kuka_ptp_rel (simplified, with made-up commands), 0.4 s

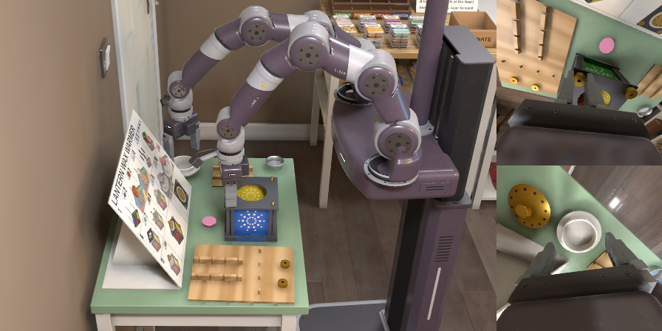R joints 3 56 16 65 0 43 -134, 566 -213 70, 0 0 -100, -74 -67 0, 92. L joints -11 24 32 91 0 33 -167, 447 113 132, 0 0 -100, 3 -100 0, 22. Torso joints 758. Base. Camera 552 1551 1213, -9 -82 -56, -100 9 1

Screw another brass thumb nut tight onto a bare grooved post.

R: PTP_REL {A1 -0.01, A2 0.18, A3 -0.09, A4 -0.19, A5 -0.01, A6 0.13, A7 0.02}
L: PTP_REL {A1 0.07, A2 0.52, A3 -0.27, A4 -0.54, A5 0.12, A6 0.67, A7 -0.44}
L: GRIP(34.8)
